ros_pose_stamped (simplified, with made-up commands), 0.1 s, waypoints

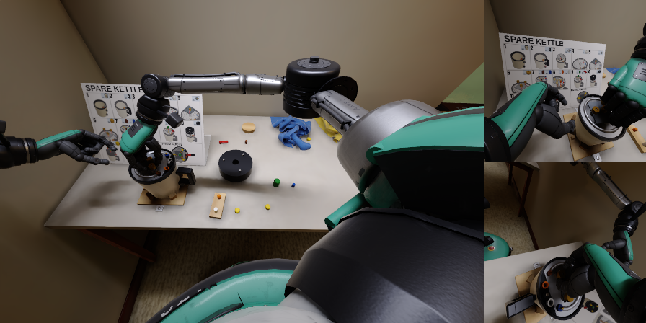R 486 14 171, 0 -1 -100, -13 99 -1, 13, tips 15 27 124, 15 67 126, 6 43 75, -10 40 66, -21 39 59. L 575 109 182, -34 -62 -70, -87 49 -1, 22, tips 15 -21 124, 15 -72 125, 6 -43 74, -10 -40 66, -21 -39 60. Base. Head -32 48. Camera 91 -42 567, 52 -35 -77, -53 -85 3
right_pose: {position: {x: 0.4855, y: 0.0138, z: 0.1707}, orientation: {x: -0.067, y: 0.998, z: -0.003, w: 0.000}}
right_gripper: {position: 0.0133}
right_thumb: {thumb_x: 0.0148, thumb_y: 0.0269, thumb_z: 0.1242}
right_index: {index_x: 0.0153, index_y: 0.0669, index_z: 0.1256}
right_middle: {middle_x: 0.0063, middle_y: 0.0434, middle_z: 0.0746}
right_ring: {ring_x: -0.0096, ring_y: 0.0398, ring_z: 0.0658}
right_little: {little_x: -0.0210, little_y: 0.0394, little_z: 0.0595}
left_pose: {position: {x: 0.5749, y: 0.1088, z: 0.1816}, orientation: {x: 0.464, y: -0.797, z: 0.199, w: 0.332}}
left_gripper: {position: 0.0215}
left_thumb: {thumb_x: 0.0151, thumb_y: -0.0214, thumb_z: 0.1241}
left_index: {index_x: 0.0153, index_y: -0.0725, index_z: 0.1252}
left_middle: {middle_x: 0.0064, middle_y: -0.0434, middle_z: 0.0740}
left_ring: {ring_x: -0.0096, ring_y: -0.0398, ring_z: 0.0664}
left_little: {little_x: -0.0210, little_y: -0.0387, little_z: 0.0600}
base: {forward: 0.0000, left: 0.0000, turn_left: 0.000}
head: {pan: -0.558, tilt: 0.838}

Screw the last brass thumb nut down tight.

right_pose: {position: {x: 0.4853, y: 0.0139, z: 0.1772}, orientation: {x: -0.118, y: 0.993, z: -0.001, w: -0.001}}
right_gripper: {position: 0.0136}
right_thumb: {thumb_x: 0.0150, thumb_y: 0.0266, thumb_z: 0.1242}
right_index: {index_x: 0.0150, index_y: 0.0676, index_z: 0.1257}
right_middle: {middle_x: 0.0062, middle_y: 0.0437, middle_z: 0.0748}
right_little: {little_x: -0.0209, little_y: 0.0394, little_z: 0.0598}
left_pose: {position: {x: 0.5740, y: 0.1078, z: 0.1815}, orientation: {x: 0.464, y: -0.797, z: 0.199, w: 0.332}}
left_gripper: {position: 0.0207}
left_thumb: {thumb_x: 0.0156, thumb_y: -0.0214, thumb_z: 0.1241}
left_index: {index_x: 0.0152, index_y: -0.0724, index_z: 0.1252}
left_middle: {middle_x: 0.0064, middle_y: -0.0436, middle_z: 0.0737}
left_ring: {ring_x: -0.0097, ring_y: -0.0397, ring_z: 0.0664}
left_little: {little_x: -0.0207, little_y: -0.0387, little_z: 0.0600}
base: {forward: 0.0001, left: 0.0001, turn_left: 0.000}
head: {pan: -0.549, tilt: 0.836}
